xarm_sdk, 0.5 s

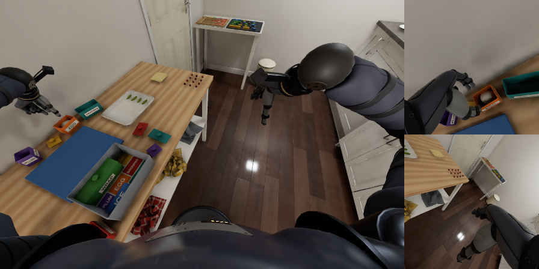R 446 -210 250, 0 0 -100, 100 0 0, 96, tips 15 -12 123, 21 106 124, 4 106 125, -13 107 122, -28 104 102. L 588 664 123, 0 0 -100, -32 -95 0, 48, tips 15 -15 124, 24 -78 125, 7 -78 125, -10 -40 66, -22 -39 60. Base. Camera 122 -4 571, 57 -3 -82, -5 -100 0
right.set_servo_cartesian([445.8, -210.1, 249.7, -180.0, 0.0, 90.0])
right.set_gripper_position(850)
right.move_thumb(14.9, -12.1, 123.1)
right.move_index(21.1, 105.7, 124.2)
right.move_middle(3.9, 106.3, 125.3)
right.move_ring(-12.5, 106.7, 121.6)
right.move_little(-28.2, 104.4, 102.2)
left.set_servo_cartesian([588.5, 664.1, 123.4, -179.9, -0.2, -18.9])
left.set_gripper_position(425)
left.move_thumb(15.0, -15.2, 124.3)
left.move_index(23.8, -77.9, 125.3)
left.move_middle(6.6, -78.5, 125.5)
left.move_ring(-10.1, -40.0, 66.0)
left.move_little(-21.7, -39.4, 59.5)
base.move(0.0, 0.0, 0.0)

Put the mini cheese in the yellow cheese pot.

right.set_servo_cartesian([445.9, -209.7, 249.8, -180.0, 0.0, 90.0])
right.move_thumb(14.9, -12.0, 123.1)
left.set_servo_cartesian([579.3, 657.6, 125.1, -180.0, -0.1, -18.9])
left.set_gripper_position(426)
left.move_thumb(15.1, -15.2, 124.3)
left.move_index(23.7, -77.6, 125.2)
left.move_middle(6.5, -78.6, 125.5)
left.move_ring(-10.1, -40.1, 66.1)
left.move_little(-21.0, -39.6, 59.3)
